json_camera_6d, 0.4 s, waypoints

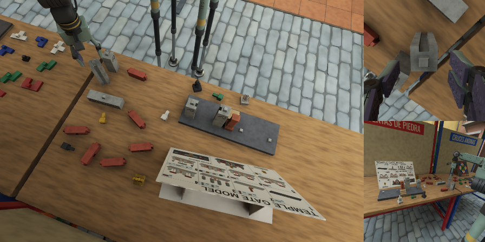R -344 -243 716, -5 36 93, -92 34 -18, 62. Base. Camera 761, 5 -36 -93
{"arm": {"position": [-0.344, -0.243, 0.716], "rotation": [0.383, 0.868, -0.317, -0.923, 0.342, -0.177], "gripper": 0.062}, "base": [0.000, 0.000, 0.000]}

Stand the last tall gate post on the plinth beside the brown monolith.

{"arm": {"position": [-0.346, -0.223, 0.766], "rotation": [0.383, 0.868, -0.317, -0.923, 0.342, -0.178], "gripper": 0.062}, "base": [0.000, 0.000, 0.000]}
